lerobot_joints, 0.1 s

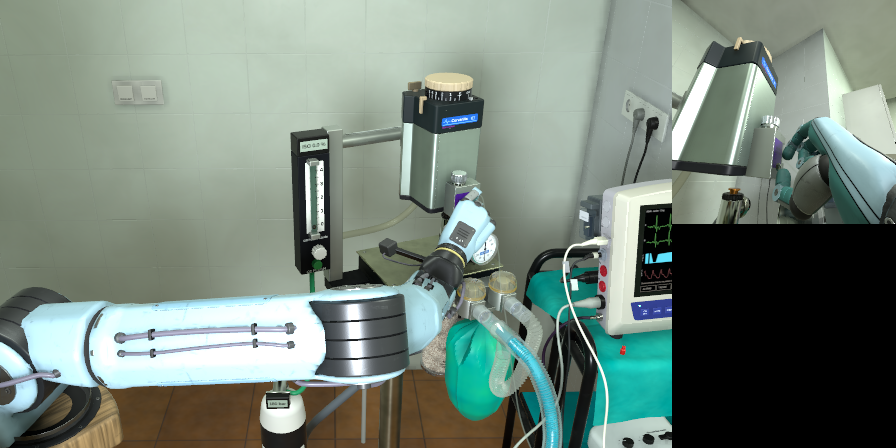R joints 59 78 64 94 -58 -51 4, 963 -193 1251, 87 44 -20, 35 -27 90, 5, tips 15 32 106, 18 61 107, 7 44 64, -10 43 57, -22 41 52. Torso joints 815. Camera -9 -804 1767, 64 63 -44, 70 -71 0
{"j1.pos": 59.4, "j2.pos": 78.2, "j3.pos": 64.4, "j4.pos": 94.5, "j5.pos": -57.7, "j6.pos": -51.2, "j7.pos": 4.0, "grip.pos": 5, "thumb_x.pos": 15.4, "thumb_y.pos": 32.3, "thumb_z.pos": 105.7, "index_x.pos": 18.1, "index_y.pos": 60.6, "index_z.pos": 107.0, "middle_x.pos": 6.5, "middle_y.pos": 44.5, "middle_z.pos": 63.6, "ring_x.pos": -10.0, "ring_y.pos": 42.6, "ring_z.pos": 57.1, "little_x.pos": -21.8, "little_y.pos": 41.3, "little_z.pos": 51.8, "t1.pos": 814.6}

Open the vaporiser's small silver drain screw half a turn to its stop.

{"j1.pos": 60.5, "j2.pos": 73.8, "j3.pos": 64.6, "j4.pos": 97.3, "j5.pos": -47.6, "j6.pos": -43.8, "j7.pos": 5.0, "grip.pos": 9, "thumb_x.pos": 16.3, "thumb_y.pos": 30.3, "thumb_z.pos": 105.7, "index_x.pos": 17.9, "index_y.pos": 62.3, "index_z.pos": 106.5, "middle_x.pos": 6.5, "middle_y.pos": 43.5, "middle_z.pos": 67.6, "ring_x.pos": -10.0, "ring_y.pos": 41.6, "ring_z.pos": 59.1, "little_x.pos": -21.8, "little_y.pos": 40.3, "little_z.pos": 53.8, "t1.pos": 814.6}
